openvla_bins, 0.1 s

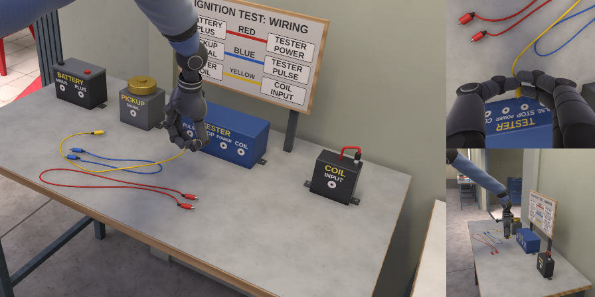R -101 -10 1266, -10 80 60, -72 -47 50, 0, tips 0 -13 159, 15 2 160, -15 11 160. Base. Camera 778, 8 -83 -55

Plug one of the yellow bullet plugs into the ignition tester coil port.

145 133 123 127 123 125 0 128 128 128 128 128 128 128 128 128 128 128 128
